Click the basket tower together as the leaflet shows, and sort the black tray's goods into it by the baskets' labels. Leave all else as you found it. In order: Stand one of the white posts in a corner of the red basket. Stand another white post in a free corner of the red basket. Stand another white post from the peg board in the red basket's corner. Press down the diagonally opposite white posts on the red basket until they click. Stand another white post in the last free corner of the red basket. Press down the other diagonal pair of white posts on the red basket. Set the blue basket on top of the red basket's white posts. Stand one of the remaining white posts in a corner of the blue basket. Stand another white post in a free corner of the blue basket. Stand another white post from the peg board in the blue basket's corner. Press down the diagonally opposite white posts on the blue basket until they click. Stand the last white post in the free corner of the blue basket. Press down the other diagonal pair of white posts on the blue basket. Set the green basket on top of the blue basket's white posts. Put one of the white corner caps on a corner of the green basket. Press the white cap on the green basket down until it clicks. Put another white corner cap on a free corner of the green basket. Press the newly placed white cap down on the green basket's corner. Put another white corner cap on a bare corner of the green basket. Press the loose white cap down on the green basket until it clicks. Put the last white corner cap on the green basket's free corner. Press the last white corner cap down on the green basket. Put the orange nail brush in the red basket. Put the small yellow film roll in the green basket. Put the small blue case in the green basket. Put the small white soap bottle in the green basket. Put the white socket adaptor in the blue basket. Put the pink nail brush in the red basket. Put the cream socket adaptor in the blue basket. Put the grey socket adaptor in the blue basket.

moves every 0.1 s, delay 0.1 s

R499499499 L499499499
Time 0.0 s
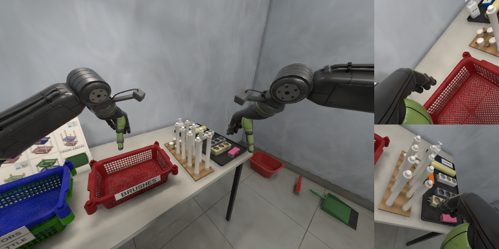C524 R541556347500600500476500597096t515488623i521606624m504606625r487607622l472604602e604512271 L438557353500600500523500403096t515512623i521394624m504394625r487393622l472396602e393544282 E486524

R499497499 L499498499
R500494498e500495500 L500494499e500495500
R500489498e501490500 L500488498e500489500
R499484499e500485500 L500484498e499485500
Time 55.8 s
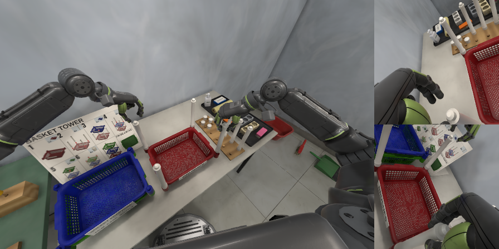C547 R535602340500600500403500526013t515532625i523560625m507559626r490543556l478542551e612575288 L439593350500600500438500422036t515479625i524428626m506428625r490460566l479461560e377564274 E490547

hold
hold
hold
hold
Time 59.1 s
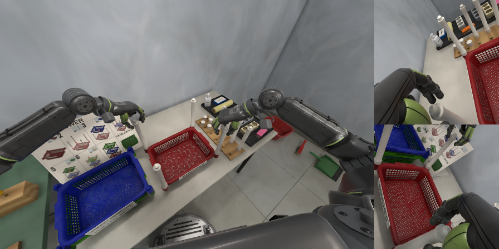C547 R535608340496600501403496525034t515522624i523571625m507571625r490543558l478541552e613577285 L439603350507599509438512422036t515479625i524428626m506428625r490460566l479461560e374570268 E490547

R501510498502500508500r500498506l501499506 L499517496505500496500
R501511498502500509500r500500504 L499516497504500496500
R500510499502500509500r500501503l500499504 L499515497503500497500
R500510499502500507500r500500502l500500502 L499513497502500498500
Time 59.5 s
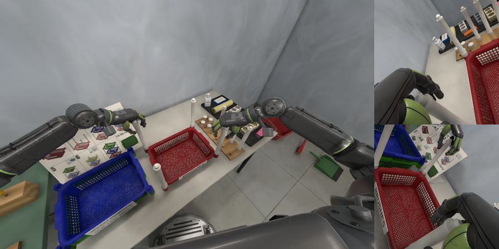C547 R535613340483599504405483525038t515520624i523573625m507573626r490541564l479539558e616577280 L438611349513598516439521423036t515479625i524428626m506428625r490460566l479461560e372575263 E490547

R500509499501500504500l500500501 L500511498
R500507499r500499501e502498498 L500510499501500500500
R500506499e500500500 L500508499
R500507499e499503500 L499508498
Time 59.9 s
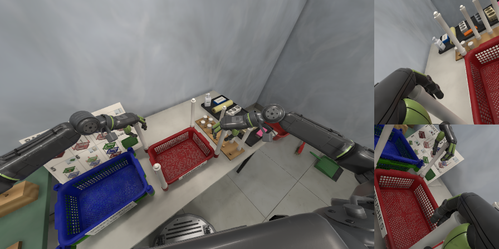C547 R535617340478597506406477525038t515520624i523573625m507573626r490540566l479539559e617578277 L438616349514597518440523424036t515479625i524428626m506428625r490460566l479461560e372577261 E490547

R500507499500500500500
hold
hold
hold
R500511499 L499512499
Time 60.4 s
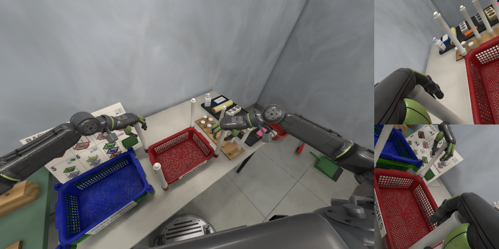C547 R535617341477597507406476525038t515520624i523573625m507573626r490540566l479539559e617578278 L438616350514597519440524424036t515479625i524428626m506428625r490460566l479461560e372578261 E490547

R500514499 L499517499
R501517499 L499520498
R501519500 L498522498
hold
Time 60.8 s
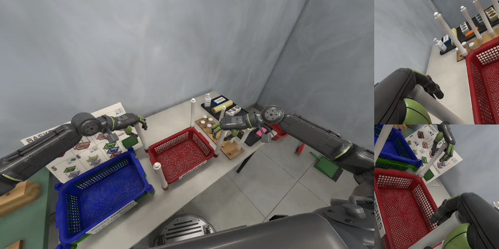C547 R535618342477597508406476525038t515520624i523573625m507573626r490540566l479539559e617578279 L438616351515597520440525424036t515479625i524428626m506428625r490460566l479461560e372578262 E490547

R501519499 L498522498
hold
hold
R500506499t500496501i500504500m500504500 L499508498t500505500i499495500m500495500
R500493498 L499493498497500502500e498493501
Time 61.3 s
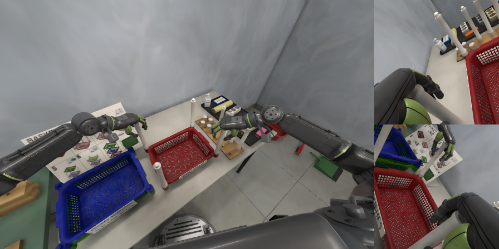C547 R535617342477597507406476525038t515520624i523573625m507573626r490540566l479539559e617579279 L438616351515597519440524424036t515479625i524428626m506427625r490460566l479461560e372578263 E490547

R500476499499500497500t500497500 L500476499497500503500t500504500e498485506
R500459498499500494500 L500459498496500504500m500499500e500479512
R501449496499500493500 L500448496495500504500
R498447496498502493500 L497446497495501504500
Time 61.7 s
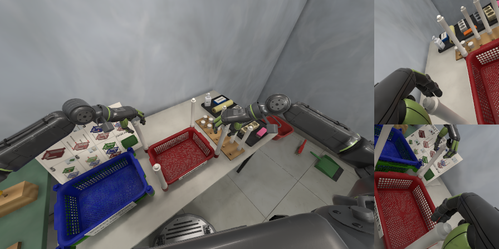C547 R535605340484599504405483525045t515517624i523577625m507577626r490540566l479539559e617575279 L438604348510599512439516422046t515483625i523423626m506423625r490460566l479461560e372572263 E490547

R484458498498511494500 L487459500496507504500
R468473500498521496500 L476475502496513504500
R454487500497526497500 L464488502496517504500
R447495500497527497500 L458495501496519504500
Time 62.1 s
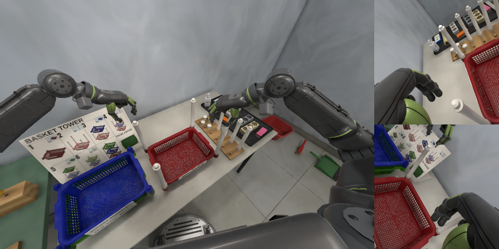C547 R526590340492600503411492546045t515517624i523577625m507577626r490540566l479539559e611573290 L430589349504600505428507431046t515484625i523423626m506423625r490460566l479461560e373564268 E490547

R445497500498527497500 L460498501497517503500
R446496500498527498500 L468498501498514503500
R450495500499526498500 L482497499499509502500
R458496500499523498500
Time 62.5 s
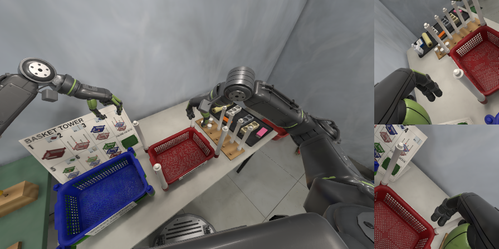C547 R503589340498600501436498577045t515517624i523577625m507577626r490540566l479539559e591575309 L415588349501600500414501449046t515484625i523423626m506423625r490460566l479461560e374563270 E490547

R475497499500514499500 L501499499
hold
hold
hold
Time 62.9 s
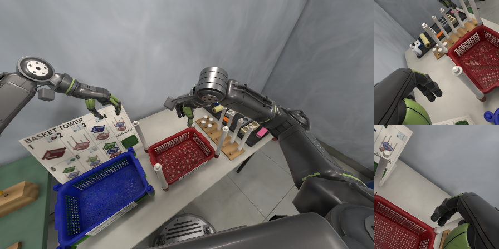C547 R494588340501600501450500587045t515517624i523577625m507577626r490540566l479539559e575574318 L415588349501600500413501450046t515484625i523423626m506423625r490460566l479461560e375562270 E490547

hold
R500499499
B498502501
B492509503
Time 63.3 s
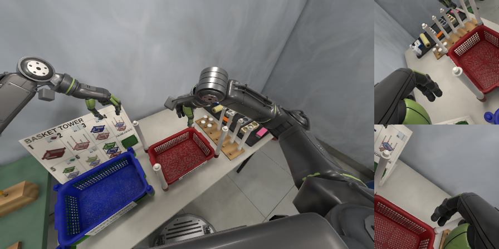C547 R494588340500600501450499587045t515517624i523577625m507577626r490540566l479539559e575574318 L414588349500600500413500450046t515484625i523423626m506423625r490460566l479461560e375562270 E490547

B484518505
R498498495500500500500 B476527508
B468535511
B462541513
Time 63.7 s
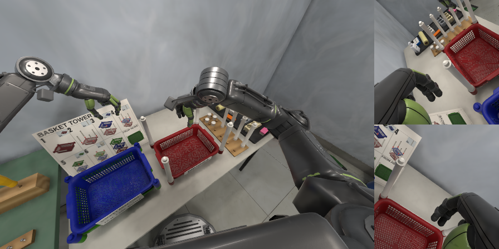C547 R493588339500600500450500587045t515517624i523577625m507577626r490540566l479539559e575574318 L414588348500600500413500450046t515484625i523423626m506423625r490460566l479461560e375562271 E490547

B459545514
B458546514
B459546514
R502500501 B461543513
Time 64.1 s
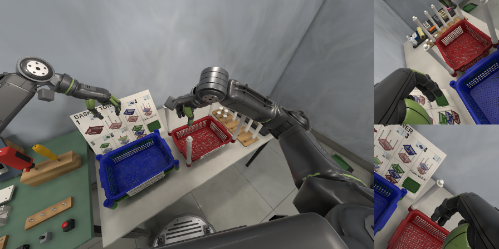C547 R494588340500600500450500587045t515517624i523577625m507577626r490540566l479539559e578574321 L415588349501600500413501450046t515484625i523423626m506423625r490460566l479461560e377562274 E490547

L502499500 B465538512
B470533510
B478525508
B486516505
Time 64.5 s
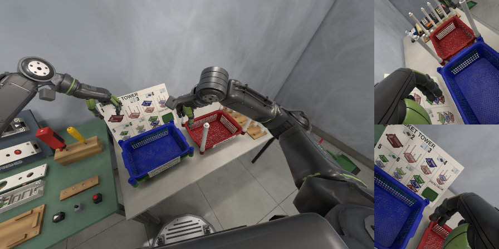C547 R494588341500600501450500587045t515517624i523577625m507577626r490540566l479539559e577574320 L415588350501600500413501450046t515484625i523423626m506423625r490460566l479461560e377562274 E490547

B494507503
hold
hold
hold
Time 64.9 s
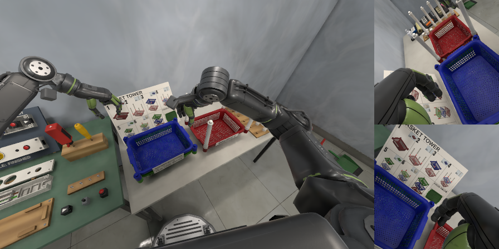C547 R494588341500600500450500587045t515517624i523577625m507577626r490540566l479539559e576574318 L415588350500600500413500450046t515484625i523423626m506423625r490460566l479461560e375562271 E490547

hold
hold
hold
hold
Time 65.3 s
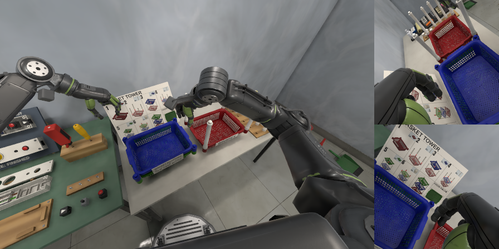C547 R494588340500600500450500587045t515517624i523577625m507577626r490540566l479539559e575574318 L415588349500600500413501450046t515484625i523423626m506423625r490460566l479461560e375562270 E490547

hold
R502515499 L502514499
R502531498 L502530497
R502542498 L501541497
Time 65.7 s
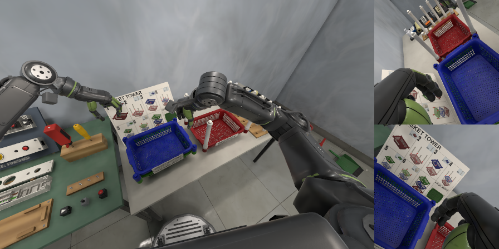C547 R494593340500600500450500587045t515517624i523577625m507577626r490540566l479539559e575575317 L415593349500600500413500450046t515484625i523423626m506423625r490460566l479461560e374563270 E490547

R501548498 L501546497
R501552498 L502550497
R502553498 L502551497
R502551499 L502549498e504518497
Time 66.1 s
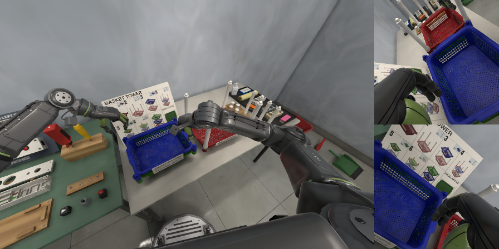C547 R494615339500600500450500586045t515517624i523577625m507577626r490540566l479539559e579587311 L415614348500600500413500450046t515484625i523423626m506423625r490460566l479461560e374572266 E490547

R501547499 L502545498e504514499
R501540499500501501500 L501539498
R501531499e502510491 L501531498
R501517499500500500500 L501516499
